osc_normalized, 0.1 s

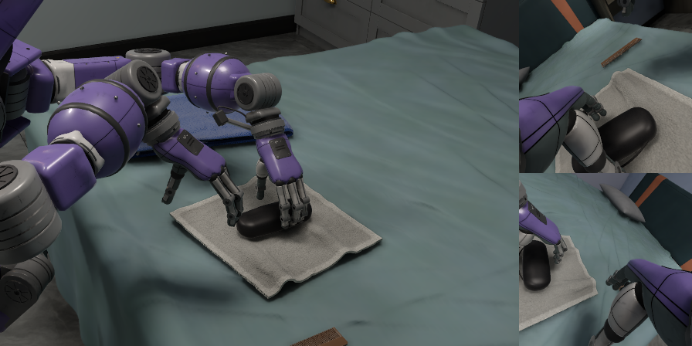R 589 79 155, 0 0 -100, 100 0 0, 96, tips 15 -12 123, 21 106 124, 4 106 125, -13 107 122. L 673 257 47, 0 0 -100, -71 70 0, 85, tips 15 3 124, 21 -97 125, 4 -97 125, -12 -97 122. Camera 875 -737 767, -19 82 -54, 97 26 5

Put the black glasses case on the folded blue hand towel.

[0.000, 0.000, 0.000, 0.000, 0.000, 0.000, -1.00, 0.000, 0.000, 0.000, 0.000, 0.000, 0.000, 0.000, 0.000, 0.000, 0.000, 0.000, 0.000, -0.001, 0.001, -0.034, 0.000, 0.000, 0.000, -0.77, 0.000, 0.000, 0.000, 0.000, 0.000, 0.000, 0.000, 0.000, 0.000, 0.000, 0.000, 0.000]
